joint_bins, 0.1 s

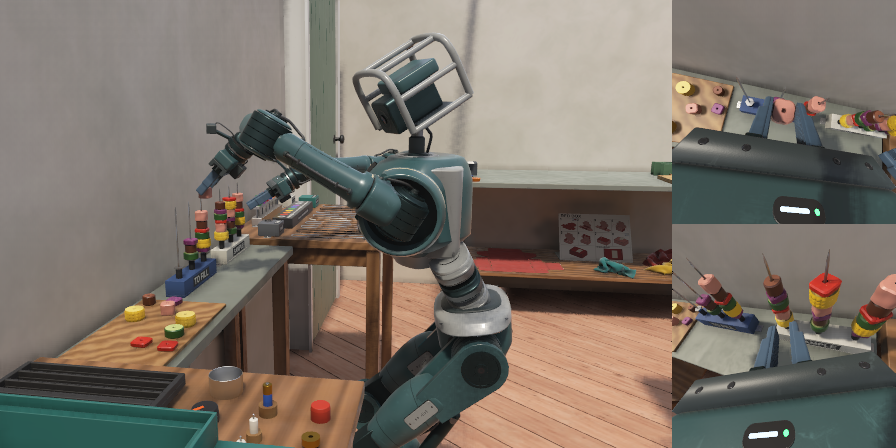R joints 102 80 -99 120 -111 35 28, 528 -281 950, 79 35 -50, 41 -91 -1, 16. L joints 121 11 -101 87 -101 77 79, 563 -13 1038, 69 0 -73, 1 -100 0, 30. Torso joints 259. Base. Camera -26 1418 1264, 17 -96 -21, -99 -17 0

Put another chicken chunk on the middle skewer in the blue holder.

128 128 128 128 128 128 128 38 127 126 126 121 128 125 124 65 128 128 128 128
